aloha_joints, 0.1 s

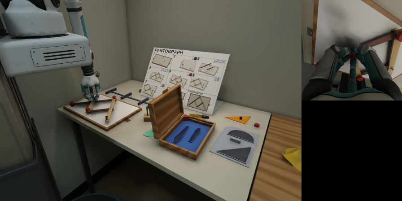R joints -63 59 110 0 10 163, 258 388 832, 0 0 -100, -17 -99 0, 17, tips 0 -16 145, 13 -8 146, 13 11 146, -7 16 146, -17 -1 146. Torso joints 863. Base. Camera 35 -615 1266, 48 76 -43, 84 -54 -2
[-1.099, 1.038, 1.927, -0.004, 0.175, 2.841, 0.11, 0.000, -0.016, 0.145, 0.013, -0.008, 0.146, 0.013, 0.011, 0.146, -0.007, 0.016, 0.146, -0.017, -0.001, 0.146, 0.863, 0.000, 0.000, 0.000]

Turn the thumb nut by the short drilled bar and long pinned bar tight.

[-1.100, 1.041, 1.923, -0.003, 0.177, 2.848, 0.02, 0.000, -0.009, 0.142, 0.008, 0.003, 0.141, 0.000, 0.008, 0.141, -0.008, 0.003, 0.141, -0.004, -0.007, 0.140, 0.863, 0.000, 0.000, 0.000]
